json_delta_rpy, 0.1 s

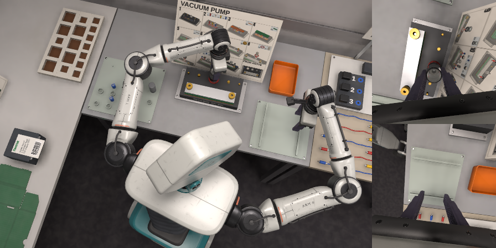R 490 -277 982, 0 0 -100, 98 22 0, 56. L 545 106 957, -1 0 -100, 82 58 0, 40. Base. Camera -69 -76 2267, 26 14 -96, 45 -89 -1

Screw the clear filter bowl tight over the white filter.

{"left": {"position": {"x": 0.0, "y": -0.1, "z": -5.4}, "grip": 0.24}}
